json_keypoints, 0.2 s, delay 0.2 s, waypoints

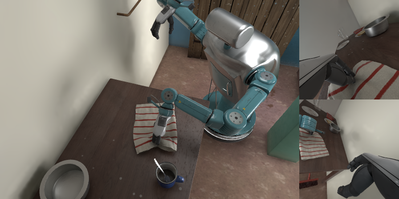R 500 -172 296, 0 0 -100, 100 0 0, 60, tips 15 9 124, 21 84 126, 4 84 125. L 755 227 51, 23 5 -97, -57 -80 -18, 0, tips 15 -39 125, 21 -51 126, 5 -50 126. Camera 925 627 903, -23 -58 -78, -90 43 -5
{"right": {"points": [500.5, -172.3, 415.9, 460.2, -172.0, 296.0, 540.2, -171.9, 295.8], "thumb": [15.0, 9.2, 124.2], "index": [21.1, 83.8, 125.7], "middle": [4.0, 84.4, 125.5]}, "left": {"points": [727.2, 221.8, 167.2, 749.5, 219.4, 48.9, 760.8, 235.5, 52.4], "thumb": [14.6, -38.6, 125.3], "index": [21.1, -50.6, 125.7], "middle": [4.7, -50.1, 125.7]}}

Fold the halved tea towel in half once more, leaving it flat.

{"right": {"points": [499.7, -172.0, 415.7, 460.7, -171.9, 295.5, 539.8, -172.4, 295.9], "thumb": [15.1, 9.3, 124.2], "index": [21.0, 83.6, 125.6], "middle": [4.1, 83.8, 125.5]}, "left": {"points": [724.7, 215.4, 178.6, 746.0, 211.5, 60.1, 757.4, 227.7, 63.3], "thumb": [16.3, -56.7, 118.9], "index": [20.5, -41.1, 121.2], "middle": [4.9, -44.4, 122.9]}}
